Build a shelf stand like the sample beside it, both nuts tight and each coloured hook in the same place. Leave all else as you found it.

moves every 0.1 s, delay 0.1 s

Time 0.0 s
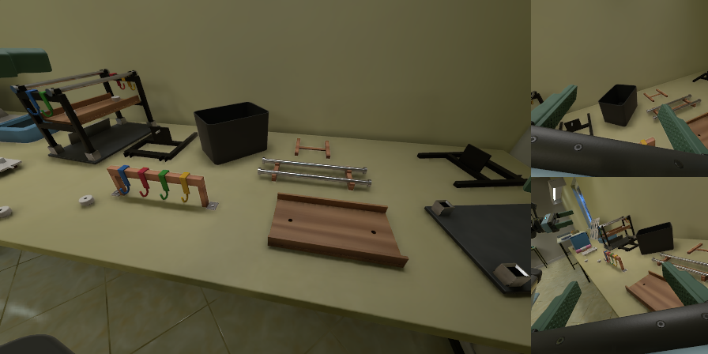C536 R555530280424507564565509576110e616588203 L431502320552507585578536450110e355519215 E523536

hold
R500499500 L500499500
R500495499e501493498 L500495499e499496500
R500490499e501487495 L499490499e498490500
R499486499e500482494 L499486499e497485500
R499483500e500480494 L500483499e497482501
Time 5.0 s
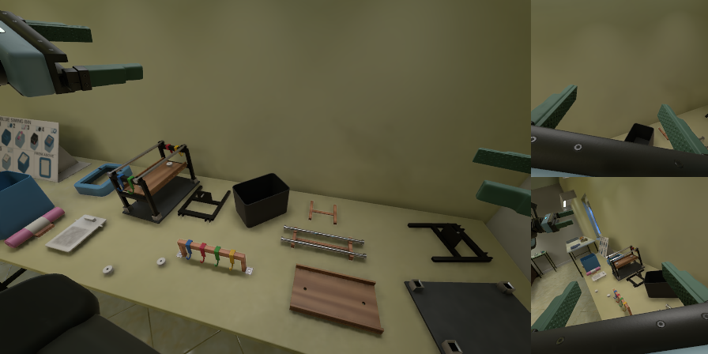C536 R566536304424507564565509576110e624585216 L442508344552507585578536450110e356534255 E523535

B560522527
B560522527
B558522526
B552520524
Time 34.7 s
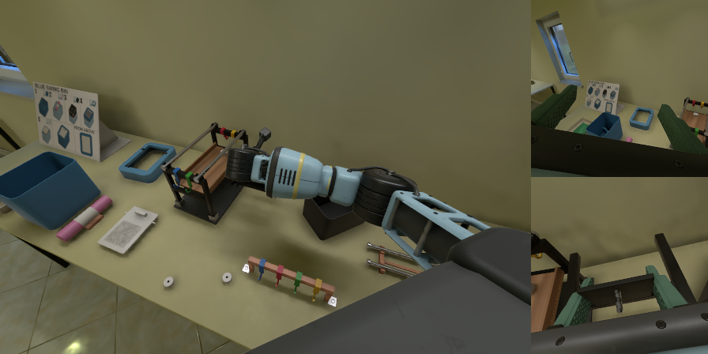C544 R503613386531558576593498463070e557579317 L377505275479507597592536517110e376531151 E480544

hold
hold
B499500497
B498499489
B496498477
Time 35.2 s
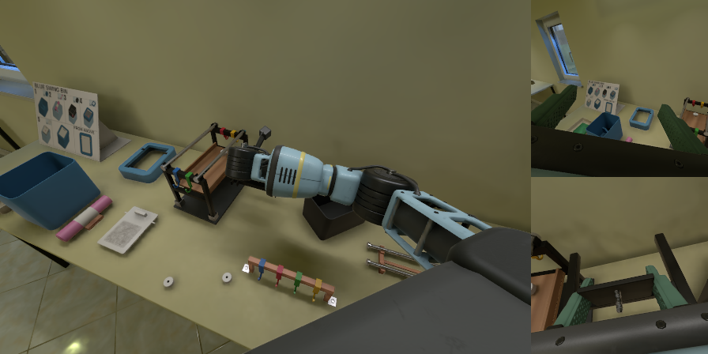C544 R503612386531558576593498463070e558579317 L377505275479507597592536517110e376531151 E480544

B493496464
B491495453
B489495445
B487495437
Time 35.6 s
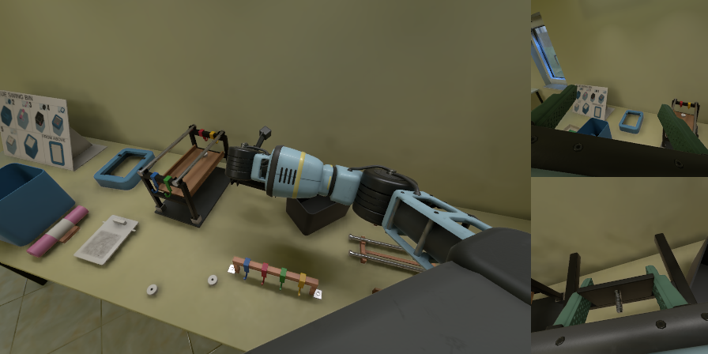C544 R503612386531558576593498463070e558579317 L377505275479507598592536517110e376531151 E480544

B486495431
B486494427
B485494425
B485494425
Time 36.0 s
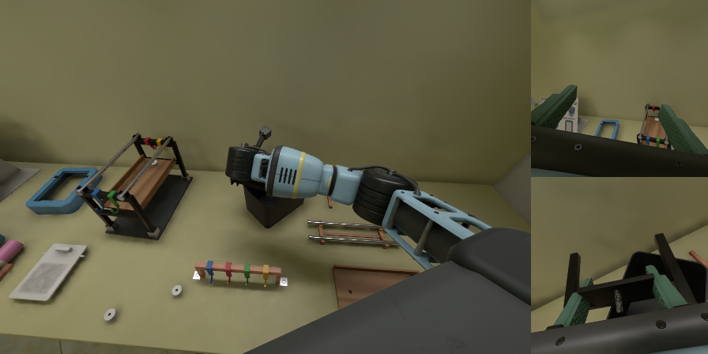C544 R503612386531558576593498463070e558579318 L377505275479507597592536517110e376531151 E480544

B485494426
B486494430
B488495437
B490495446
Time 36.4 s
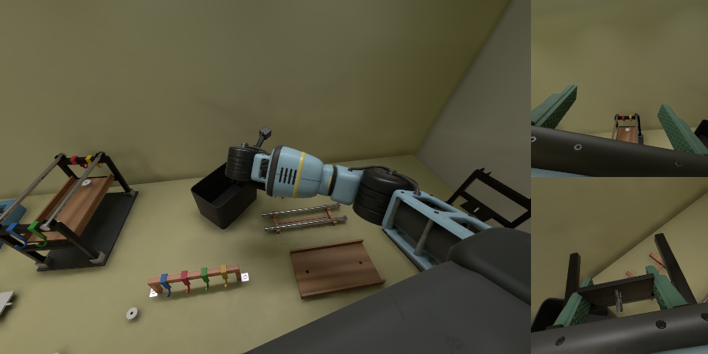C544 R503612386531558576593498464070e557579318 L377505275479507597592536517110e376531151 E480544

B491496455
B493497465
B495498476
B498499489
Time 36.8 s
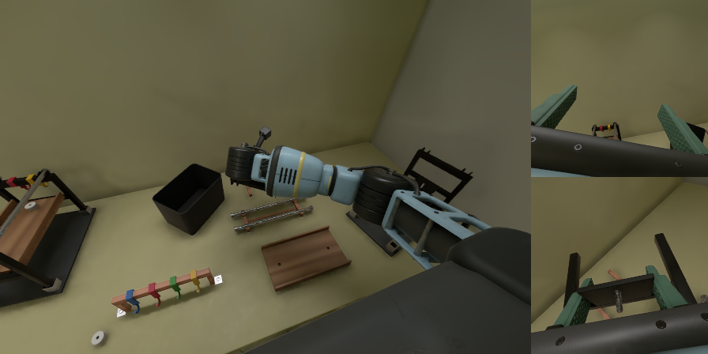C544 R502612386531558576593498464070e557579318 L377505275479507597592536517110e375531151 E480544

hold
hold
hold
hold
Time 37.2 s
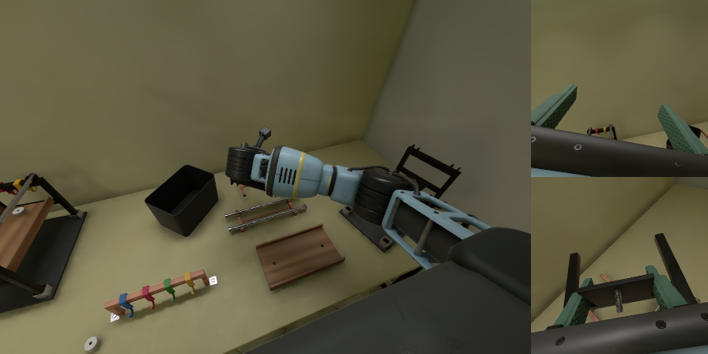C544 R503612386531558576593498463070e558579317 L377505275479507597592536517110e376531151 E480544

R504499498499500502500
R509498496497500504500
R518497494494501508500
R525497491491502511500
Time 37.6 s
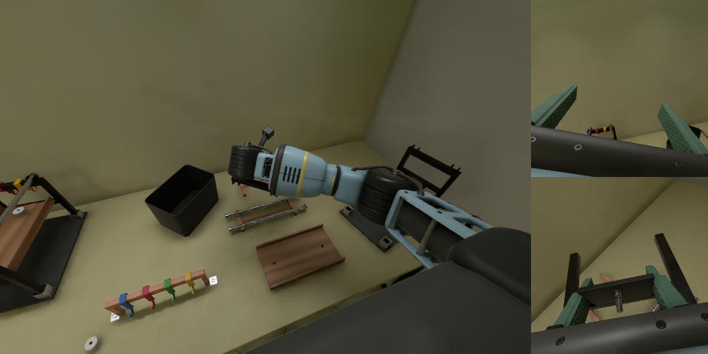C544 R505612386529560574593500463070e560579318 L377505275479507597592536517110e376531151 E480544

R535497487488503515500
R541497485486503518500
R546498483484504519500
R548500482482505519500
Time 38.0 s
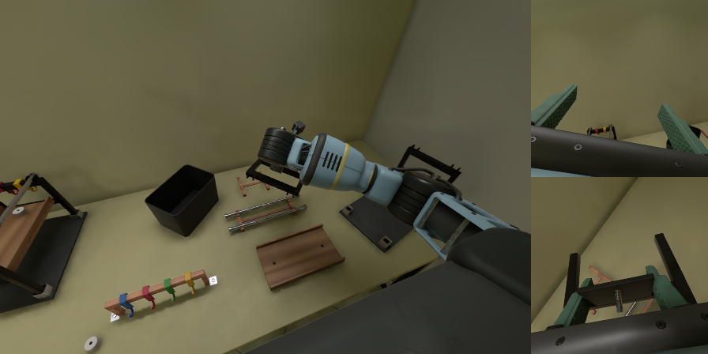C544 R519611380516577562590514459070e579580315 L377505275479507598592536517110e376531151 E480544

R547503481481505519500
R548505480480506518500
R548506480479506517500
R548506480479506517500
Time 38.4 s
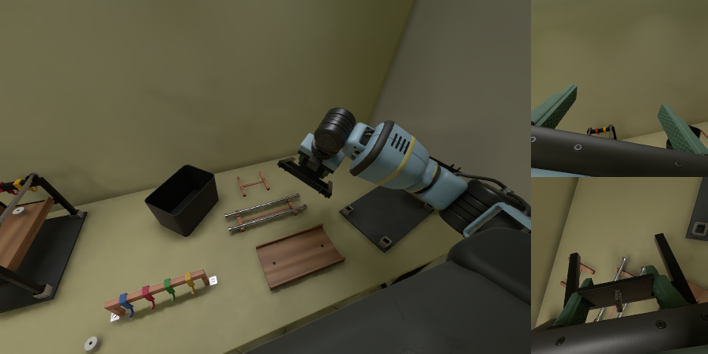C544 R539612372496592538580526446070e602579306 L377505275479507598592536517110e376531151 E480544

R548507481478507516500
R547507481478507514500
R546509481478506513500
R545511482478506512500
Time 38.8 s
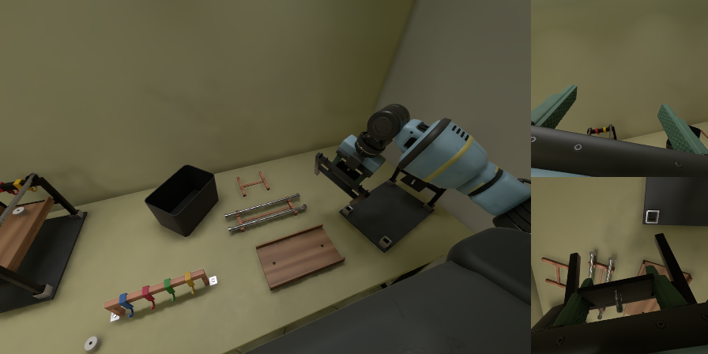C544 R560614363475596509568524430070e617574296 L377505275479507598592536517110e376531151 E480544

R542513483479506510500
R539515483480505509500
R534517486483504507500
R528517489486503505500
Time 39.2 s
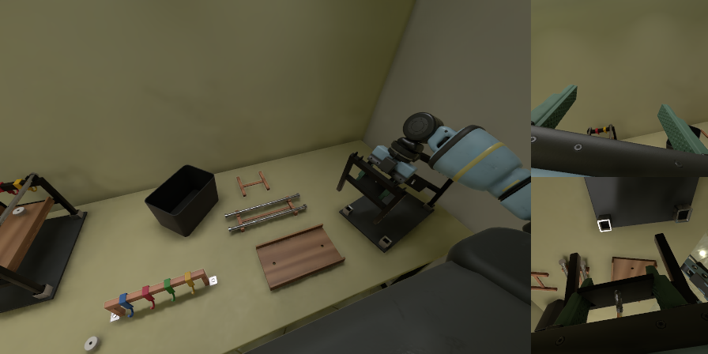C544 R579620355459589483558511419070e623572291 L377505275479507597592536517110e376531151 E480544

R519516492489502503500
R513514494493501502500
R507510497497500501500
R502506499
